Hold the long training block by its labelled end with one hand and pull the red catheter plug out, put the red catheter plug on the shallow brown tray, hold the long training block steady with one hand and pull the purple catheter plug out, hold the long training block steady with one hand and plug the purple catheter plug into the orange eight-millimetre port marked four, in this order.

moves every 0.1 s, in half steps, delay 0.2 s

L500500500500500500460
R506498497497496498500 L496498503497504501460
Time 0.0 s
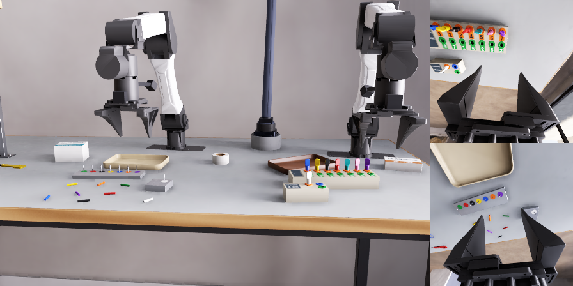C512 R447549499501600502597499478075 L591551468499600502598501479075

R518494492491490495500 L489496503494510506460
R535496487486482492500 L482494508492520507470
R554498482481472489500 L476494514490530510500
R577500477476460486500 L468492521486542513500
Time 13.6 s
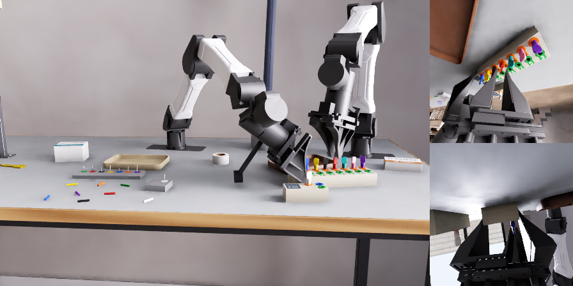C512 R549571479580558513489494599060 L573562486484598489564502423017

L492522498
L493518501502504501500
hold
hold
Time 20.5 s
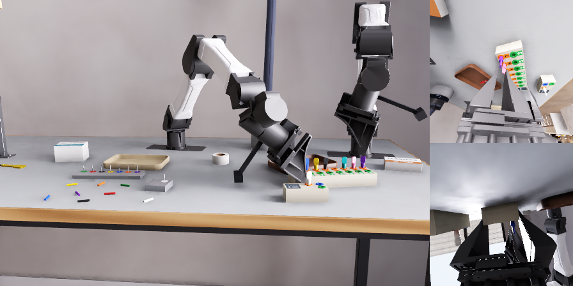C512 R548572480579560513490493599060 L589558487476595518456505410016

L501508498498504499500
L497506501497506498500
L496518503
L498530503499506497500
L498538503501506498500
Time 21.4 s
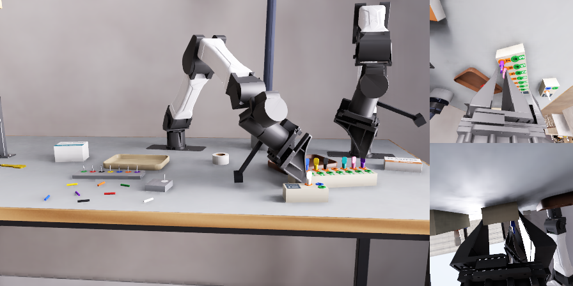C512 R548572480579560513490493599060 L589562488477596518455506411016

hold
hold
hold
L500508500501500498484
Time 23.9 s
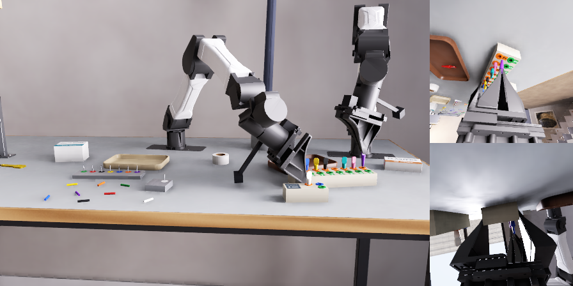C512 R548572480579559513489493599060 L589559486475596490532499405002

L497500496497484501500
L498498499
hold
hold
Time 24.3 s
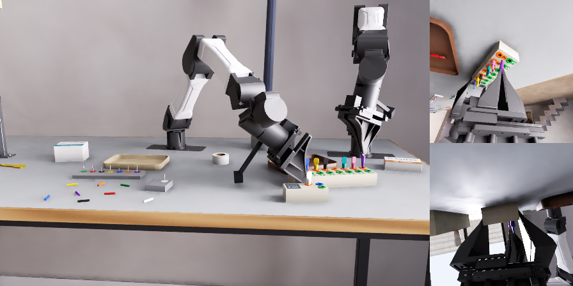C512 R548572480579559513489493599060 L589560485477596486549498413002

L499490502503500499500
L500480504508502498500
L498464508512502495500
L493450508513502493500
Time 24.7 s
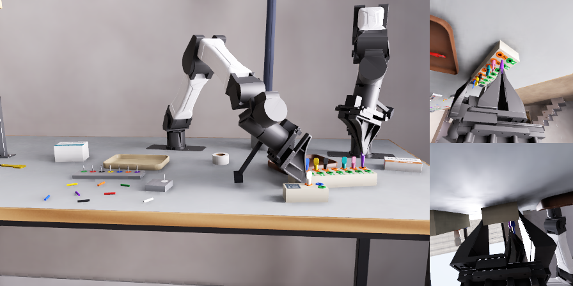C512 R548572480579559513489493599060 L588559485477596486550499413002

L476452507511502492500
L455464511511502492500
L433484509508500493500
L421500502506500494500
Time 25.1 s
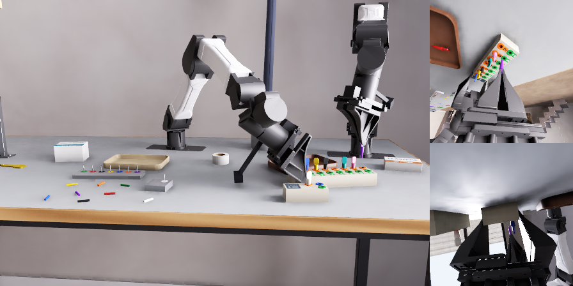C512 R548572480579559513489493599060 L587553484478597488548500413002

L428520501
L443536500503496495500
L463544497502494497500
L478548495
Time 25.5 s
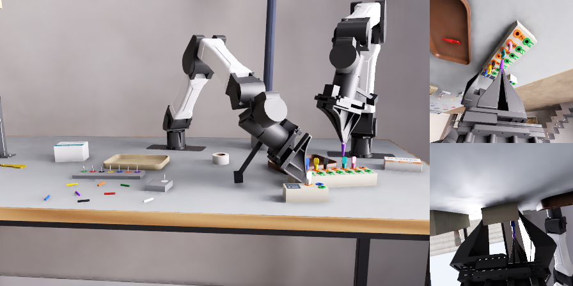C512 R548572480579559513489493599060 L576553486480598493545503411002

L489544496
L497538498
hold
hold
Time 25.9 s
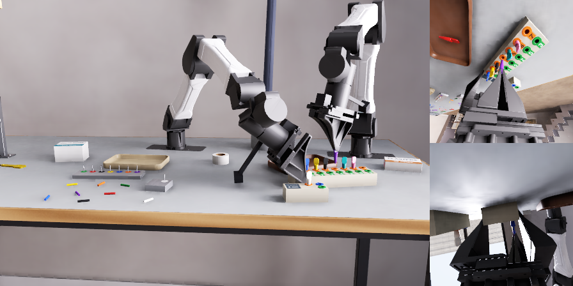C512 R548572480579559513489493599060 L573558486481598493546503412002

hold
hold
L498516499
L498518499501496498500
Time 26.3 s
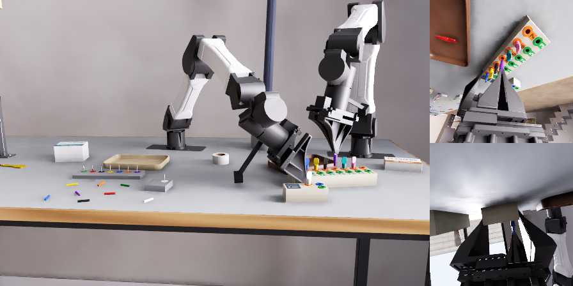C512 R548572480579559513489493599060 L572559485480598492547502412002

L497522501
L499524502
L501526503
L501528503
L502530501
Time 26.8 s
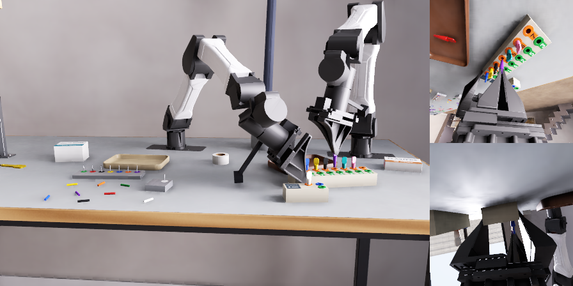C512 R548572480579559513489493599060 L572560485480598492548502412002

L500530500
hold
hold
hold
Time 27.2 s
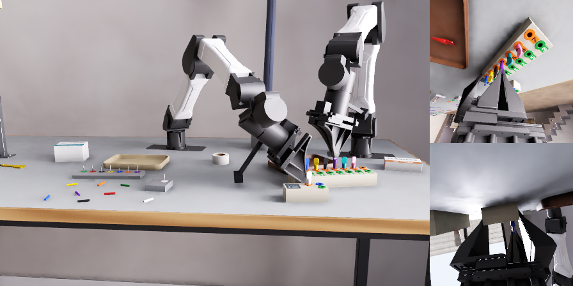C512 R548572480579559513489493599060 L572562485480598492548503412002

hold
R410692580542508560500 L508538518510498494500
R414692576539508558500 L518564538521498491500
L527588554531498485500
R414692576 L538602567538498480500
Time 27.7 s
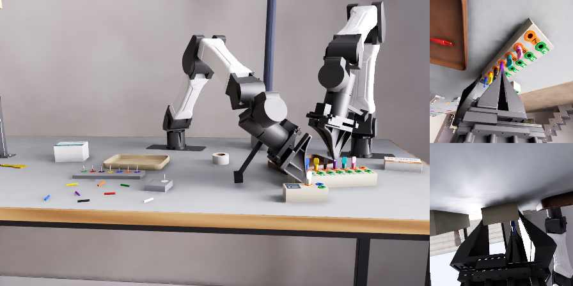C512 R548572480579559513489493599060 L572563485480598492548502412002

L539602570
R500500500500500500500 L500500500500500500500
hold
hold
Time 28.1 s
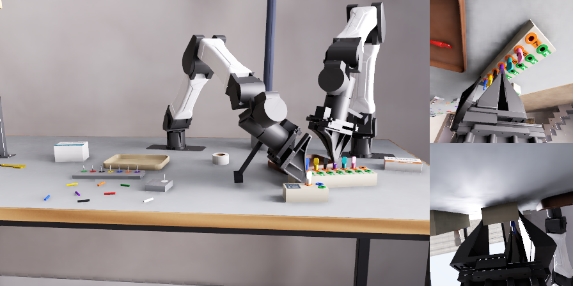C512 R549572480580559513489493599060 L572565485480598492548503412002

hold
hold
R469572526515504522500 L494484490496500503500
R448618544525506537500 L489470483490500506500
R454598536521506532500 L488466480489500508500
R471560523513504521500 L489470483490500506500
R491512509503502506500 L495486493496500503500
R507472495493500496500 L499502502503500499500
R511464492491498495500 L501506503504500497500
R509466491 L503508504
R509466491491500495500
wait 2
R507470492491500495515 L501508503504500497514
L501504503
R499470493493500496500 L499488502501500498500
R492470493495500497500 L498466499499500502500
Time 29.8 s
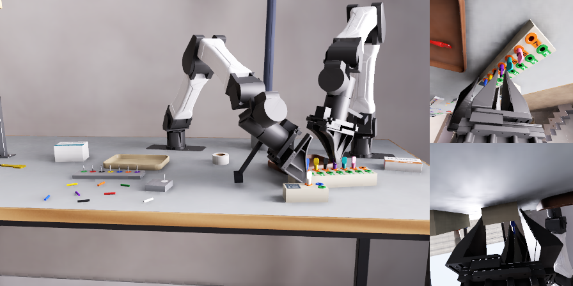C512 R549571479581558513489494599075 L572565485480598492548502412016

R485464494 L502446497498500503500
R478456495 L506426494
R467440498 L520412497497502505500
R455422495 L538404505
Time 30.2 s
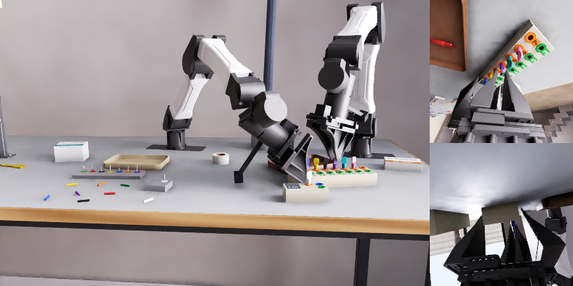C512 R549571479581558512489494599075 L572562485480598492548503412016

R446404495 L562404512
R439390494 L577408518502502501500
R440384492 L575422521
R444384494494498494500 L561440522
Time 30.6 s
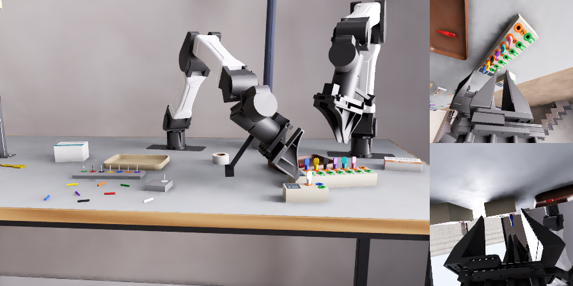C512 R542566478580559512490494599075 L577550483478597489549501413016

R453400501 L538462521
R465420510
R478440515
hold
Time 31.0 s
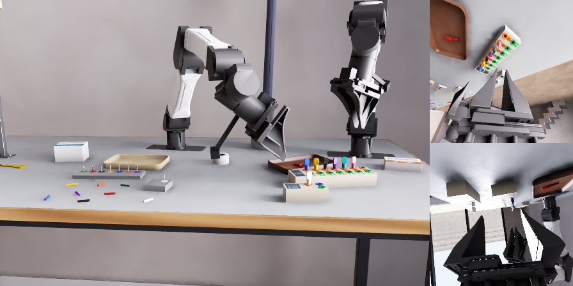C512 R534554475581558509491497600075 L586543485479597490550501413016

R496464511497496496500 L502486501
hold
hold
hold
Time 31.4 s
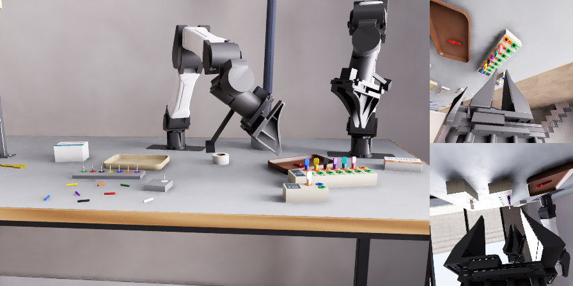C512 R532552477580559511491494599075 L586543487479597492548503413016

hold
hold
hold
hold
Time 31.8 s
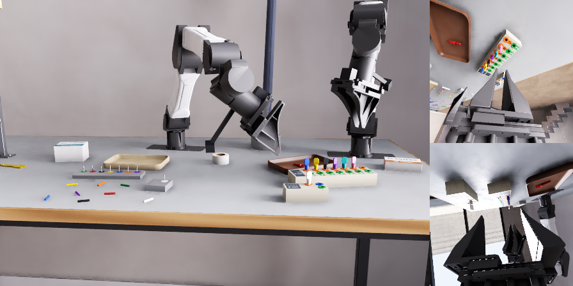C512 R532552477580559512490494599075 L586543487479598492548503412016

hold
hold
hold
hold
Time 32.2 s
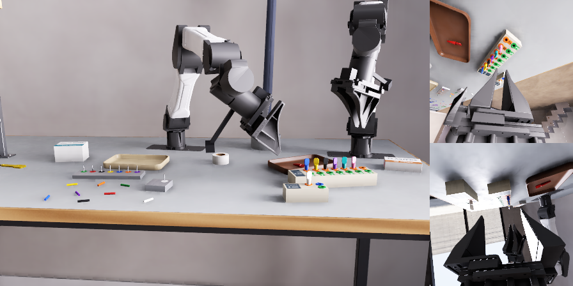C512 R532552477580559512490494599075 L586543487479598492548503412016

done
